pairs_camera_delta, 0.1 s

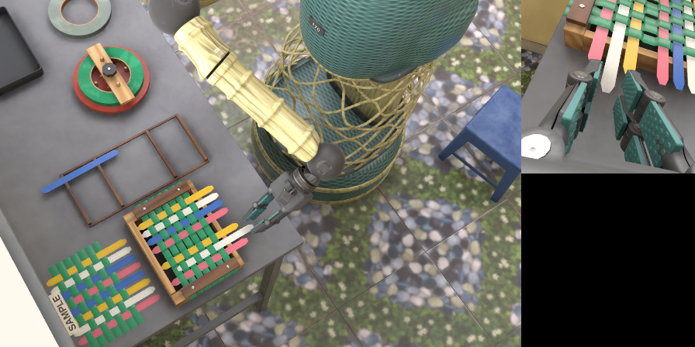R -8 114 1724, -68 61 40, -54 -79 29, 25. Base. Camera 1684, 7 -39 -92

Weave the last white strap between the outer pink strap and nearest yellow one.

position x=+0 y=-1 z=+1 rotation rx=+0.0 ry=+0.0 rz=+0.0 grip=-25 | base forward=+0 left=+0 turn_left=+0.0
